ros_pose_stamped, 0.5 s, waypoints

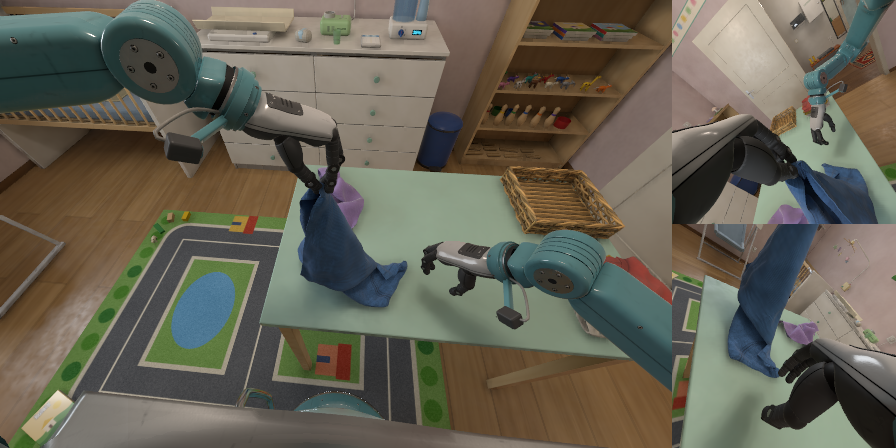R 391 -191 885, 0 0 -100, 72 70 0, 47, tips 15 16 125, 21 78 125, 4 78 125. L 409 50 1116, 0 -20 -98, -35 92 -19, 0, tips 15 -39 125, 22 -53 126, 5 -50 125. Base. Camera 136 7 1375, 61 5 -79, 9 -100 0
right_pose: {position: {x: 0.3907, y: -0.1905, z: 0.8854}, orientation: {x: 0.389, y: 0.921, z: 0.000, w: 0.003}}
right_gripper: {position: 0.0474}
right_thumb: {thumb_x: 0.0154, thumb_y: 0.0156, thumb_z: 0.1246}
right_index: {index_x: 0.0211, index_y: 0.0778, index_z: 0.1250}
right_middle: {middle_x: 0.0038, middle_y: 0.0781, middle_z: 0.1252}
left_pose: {position: {x: 0.4094, y: 0.0502, z: 1.1161}, orientation: {x: 0.178, y: -0.979, z: 0.099, w: 0.018}}
left_gripper: {position: 0.0000}
left_thumb: {thumb_x: 0.0152, thumb_y: -0.0394, thumb_z: 0.1252}
left_index: {index_x: 0.0222, index_y: -0.0532, index_z: 0.1260}
left_middle: {middle_x: 0.0045, middle_y: -0.0504, middle_z: 0.1255}
base: {forward: 0.0000, left: 0.0000, turn_left: 0.000}

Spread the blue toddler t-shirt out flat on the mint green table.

right_pose: {position: {x: 0.3909, y: -0.1904, z: 0.8853}, orientation: {x: 0.389, y: 0.921, z: 0.000, w: 0.003}}
right_gripper: {position: 0.0480}
right_thumb: {thumb_x: 0.0156, thumb_y: 0.0156, thumb_z: 0.1247}
right_index: {index_x: 0.0212, index_y: 0.0779, index_z: 0.1250}
right_middle: {middle_x: 0.0038, middle_y: 0.0782, middle_z: 0.1252}
left_pose: {position: {x: 0.4176, y: 0.0440, z: 1.1535}, orientation: {x: 0.170, y: -0.977, z: 0.128, w: 0.022}}
left_thumb: {thumb_x: 0.0175, thumb_y: -0.0608, thumb_z: 0.1168}
left_index: {index_x: 0.0201, index_y: -0.0396, index_z: 0.1202}
left_middle: {middle_x: 0.0049, middle_y: -0.0432, middle_z: 0.1219}
